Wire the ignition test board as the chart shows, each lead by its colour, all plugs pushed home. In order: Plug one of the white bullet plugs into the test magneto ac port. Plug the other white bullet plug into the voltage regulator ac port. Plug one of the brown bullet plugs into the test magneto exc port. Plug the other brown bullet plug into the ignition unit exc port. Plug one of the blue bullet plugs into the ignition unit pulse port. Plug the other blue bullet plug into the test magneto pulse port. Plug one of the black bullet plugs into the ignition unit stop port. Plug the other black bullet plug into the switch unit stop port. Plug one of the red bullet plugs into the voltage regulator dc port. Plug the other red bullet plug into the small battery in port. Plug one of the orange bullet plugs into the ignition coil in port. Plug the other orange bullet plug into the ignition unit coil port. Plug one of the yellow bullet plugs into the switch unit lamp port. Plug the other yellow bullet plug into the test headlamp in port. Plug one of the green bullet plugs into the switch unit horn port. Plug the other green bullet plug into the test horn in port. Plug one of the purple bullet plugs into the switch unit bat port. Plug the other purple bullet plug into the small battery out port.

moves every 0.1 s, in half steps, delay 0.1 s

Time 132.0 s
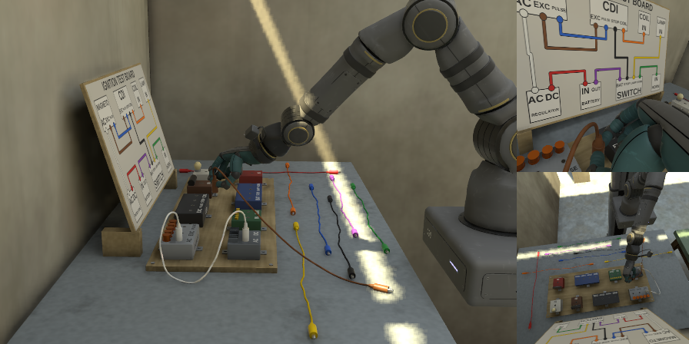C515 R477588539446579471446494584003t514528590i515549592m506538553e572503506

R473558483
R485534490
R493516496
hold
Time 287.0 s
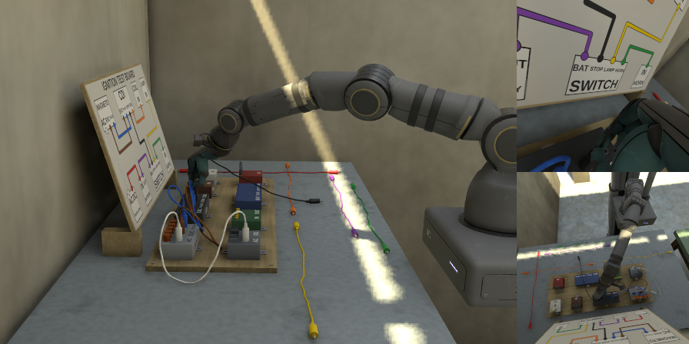C515 R463599583480597489450499587000t515531591i516545593m505537558e554535529

hold
Rm500500498
R500502500
R502504501
Rm500501498
R502508501
R502510501
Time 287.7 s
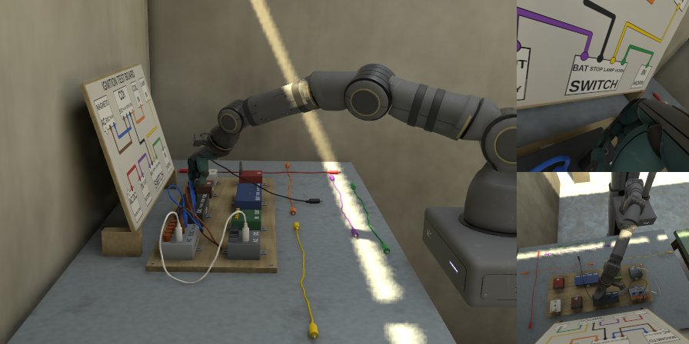C515 R463599583480597489450499587000t515531591i516545593m505537554e554535529

R502512501
R502516501
R500518500
R500520500
R500524500
R500526500
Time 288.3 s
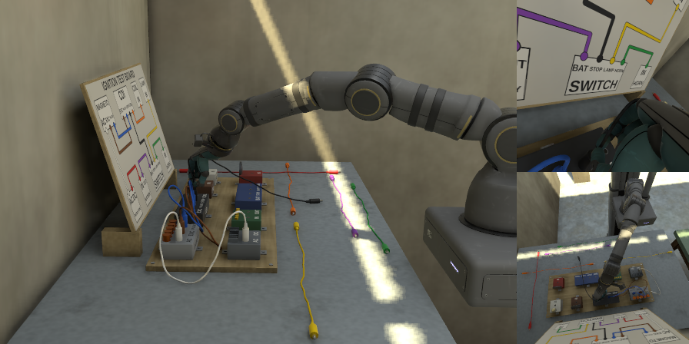C515 R464599583479597490450499587000t515532591i516545593m505538553e554535529

R502530501
hold
R502530501
hold
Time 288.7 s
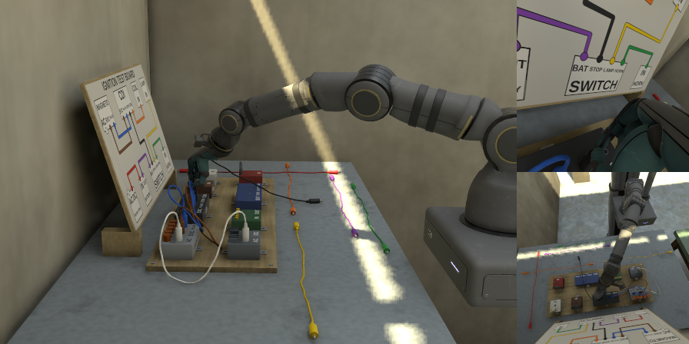C515 R463599583479597490450498587000t515531591i516545592m505538553e554536529

hold
hold
R500532500
R500534500
R500536500
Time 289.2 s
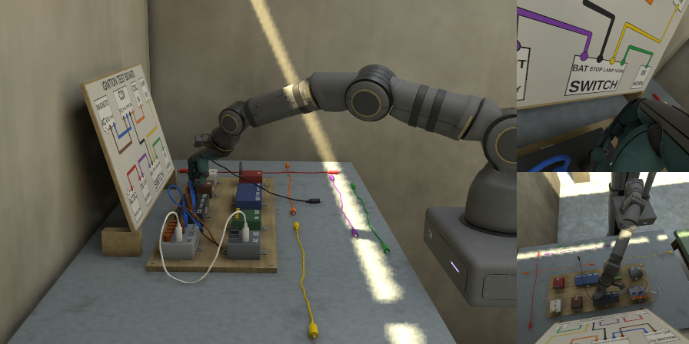C515 R463599583479597490450498587000t515531591i516544592m505538553e554536529

R502538501
hold
hold
hold
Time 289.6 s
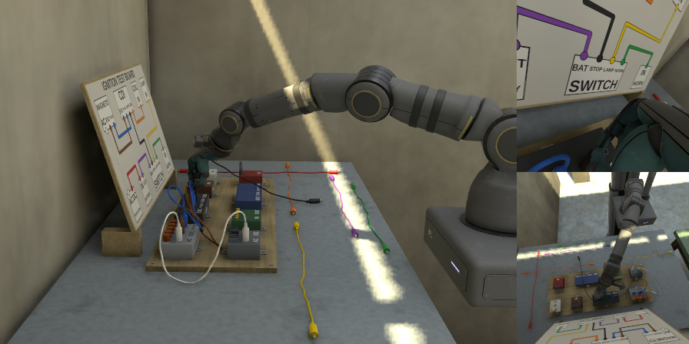C515 R464600584479597490450498587000t514531590i516544591m505538553e554536530

Rt505521485i505480484
hold
R495516492
Ri505481484
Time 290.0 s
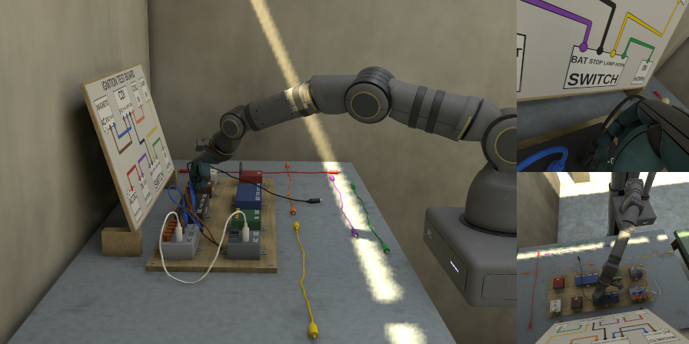C515 R464602585479597490450499587000t514534589i516542590m505538553e554537530

R495512492t503515490i503487490m500500502
R495508492t501501499i500501498m500499506
R495504492t500491502i498512501m500499505
R495498492t500490503i498512502m500499507
